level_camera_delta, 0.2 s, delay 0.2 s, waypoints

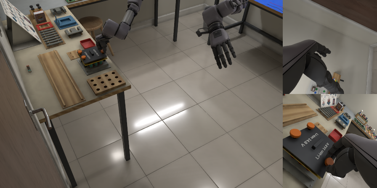R -257 880 1321, 0 100 -1, -61 0 79, 16, tips 8 31 124, 22 61 125, 5 64 126, -12 42 56, -28 39 51. L 332 659 886, 39 78 -49, 32 39 86, 96, tips 15 12 123, 26 -105 124, 5 -106 125, -16 -106 122, -40 -102 103. Base. Camera 1778, -1 69 73, 100 2 0

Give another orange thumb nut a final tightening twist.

R502500502501530499486t514537482i498482493m500480491r500500501l500500500 L501501501501500500500 B500500500
